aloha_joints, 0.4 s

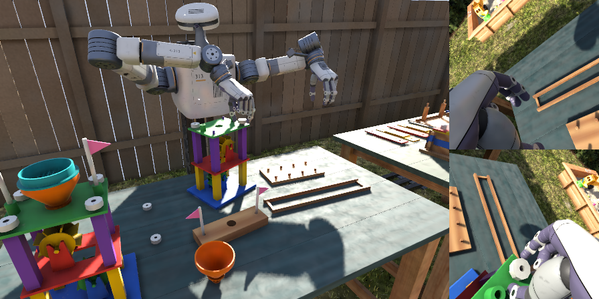R joints 119 34 -104 119 83 -56 53, 473 -11 274, 0 0 -100, 78 62 0, 22, tips 15 21 125, 15 73 126, 7 43 74, -10 41 65, -21 40 59. L joints 123 77 -102 124 80 -77 48, 479 320 303, 0 0 -100, -100 0 0, 60, tips 15 -9 124, 24 -84 125, 6 -84 125, -10 -40 66, -22 -40 59. Torso joints 591. Base. Camera 1243 -389 529, -85 34 -40, 39 92 -4
[2.154, 1.346, -1.784, 2.158, 1.404, -1.351, 0.836, 0.63, 0.015, -0.009, 0.124, 0.024, -0.084, 0.125, 0.006, -0.084, 0.125, -0.010, -0.040, 0.066, -0.022, -0.040, 0.059, 2.075, 0.587, -1.812, 2.071, 1.457, -0.976, 0.920, 0.23, 0.015, 0.021, 0.125, 0.015, 0.073, 0.126, 0.007, 0.043, 0.074, -0.010, 0.041, 0.065, -0.021, 0.040, 0.059, 0.591, 0.000, 0.000, 0.000]

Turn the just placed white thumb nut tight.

[2.155, 1.345, -1.783, 2.155, 1.406, -1.353, 0.834, 0.62, 0.015, -0.009, 0.124, 0.024, -0.085, 0.125, 0.006, -0.085, 0.125, -0.010, -0.040, 0.065, -0.021, -0.040, 0.059, 1.763, 0.631, -1.513, 1.848, 1.897, -1.055, -0.213, 0.23, 0.015, 0.020, 0.125, 0.015, 0.073, 0.125, 0.006, 0.043, 0.074, -0.010, 0.040, 0.066, -0.021, 0.040, 0.060, 0.590, 0.000, 0.000, 0.000]
